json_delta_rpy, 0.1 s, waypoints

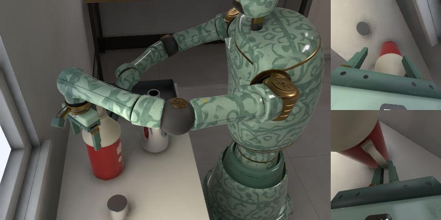R 620 59 838, 38 58 -72, 84 -54 0, 13. L 652 244 973, -1 1 -100, 72 -69 -2, 92. Base. Camera 441 942 1688, -3 -75 -66, -100 4 0

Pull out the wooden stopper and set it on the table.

{"right": {"position": {"x": 0.0, "y": 0.5, "z": -0.1}, "rotation": {"roll": -0.1, "pitch": -0.2, "yaw": 0.0}, "grip": 0.00}, "left": {"position": {"x": -7.6, "y": -36.3, "z": 42.0}, "rotation": {"roll": -0.1, "pitch": 0.0, "yaw": -3.0}}, "base": {"forward": 0.0, "left": 0.2, "turn_left": 0.0}}
